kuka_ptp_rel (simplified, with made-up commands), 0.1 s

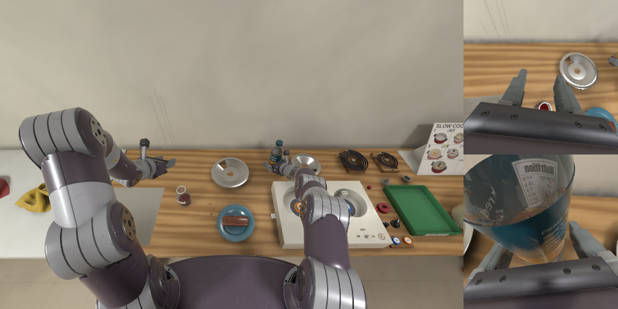R joints 14 87 26 27 114 31 43, 709 -243 43, 79 29 -54, 34 -94 0, 94. L joints 23 23 21 119 130 38 17, 515 271 292, 75 -18 -63, -24 -97 -1, 48. Torso joints 881. Base. Head 0 49. Camera 22 0 894, 66 0 -75, 0 -100 0

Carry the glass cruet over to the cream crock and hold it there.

R: PTP_REL {A1 0.21, A2 -1.62, A3 1.76, A4 0.51, A5 0.72, A6 0.39, A7 -1.03}
